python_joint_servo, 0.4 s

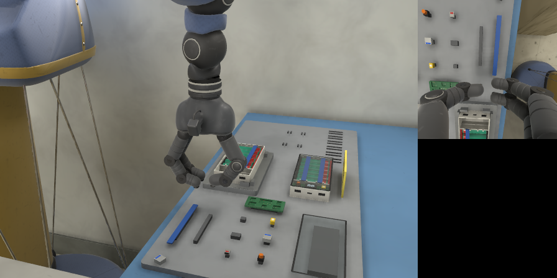R joints 103 56 -122 123 -68 -6 -19, 601 -336 62, 1 0 -100, -99 13 -1, 12, tips 0 -18 159, 15 16 160, -15 17 160. Torso joints 725. Base. Camera 738 -1049 433, -17 92 -36, 98 18 0
arm.servo_j([1.795, 0.972, -2.134, 2.141, -1.180, -0.102, -0.328])
arm.gripper.move(0.012)
arm.move_thumb(0.000, -0.018, 0.159)
arm.move_index(0.015, 0.016, 0.160)
arm.move_middle(-0.015, 0.017, 0.160)
torso.move(0.725)
base.move(0.000, 0.000, 0.000)

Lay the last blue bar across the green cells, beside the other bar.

arm.servo_j([1.819, 1.127, -2.165, 2.146, -1.202, -0.120, -0.484])
arm.move_index(0.015, 0.017, 0.161)
arm.move_middle(-0.015, 0.016, 0.160)
